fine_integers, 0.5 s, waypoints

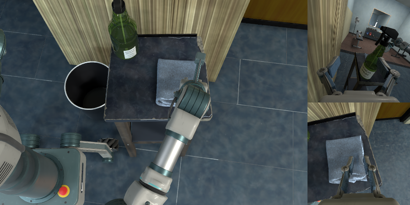R 580 214 816, 11 56 -82, 98 -20 0, 27. L 292 486 958, 98 -21 -7, -18 -95 27, 96. Camera 464 -155 1717, 0 33 -95, 100 -3 -1
58019,21412,81556,-20842,-16942,-6482,2683,29202,48614,95849,20873,678,18888,9600

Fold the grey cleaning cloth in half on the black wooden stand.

57970,22346,78671,-20841,-16945,-6507,2683,29212,48640,95831,20864,669,18903,9600
